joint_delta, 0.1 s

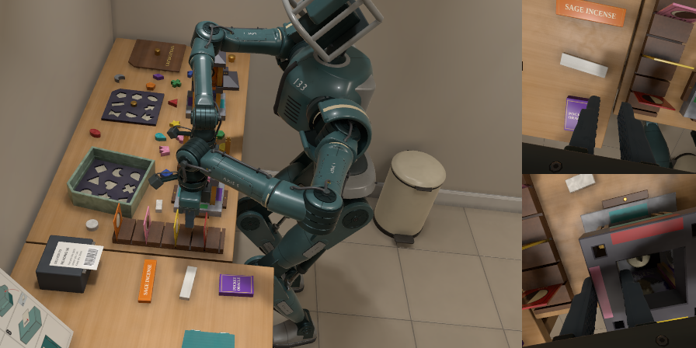R joints 99 -8 -102 83 -80 78 99, 382 125 127, 1 0 -100, -18 -98 0, 25. L joints 110 70 -105 107 98 -92 26, 423 348 197, 0 -1 -100, -18 -98 1, 21. Torso joints 337. Base. Camera 509 1291 1223, -19 -72 -67, -98 15 12

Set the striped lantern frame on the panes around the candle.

R495498496498496496500475 B500500500
